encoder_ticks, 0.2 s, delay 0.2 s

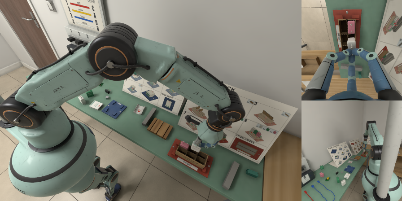R joints 62 50 71 5 60 -35, 287 -544 967, 0 5 -100, 86 -51 -3, 0, tips 0 -7 147, 8 5 147, -7 4 146. Torso joints 322. Base. Camera -69 -494 1537, 59 34 -73, 52 -86 2
2759,2615,2856,2107,2731,1654,0,0,-7,147,8,5,147,-7,4,146,322,0,0,2048

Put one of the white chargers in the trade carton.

2766,2633,2836,2128,2755,1652,0,0,-4,145,2,1,144,-4,3,144,322,0,0,2048
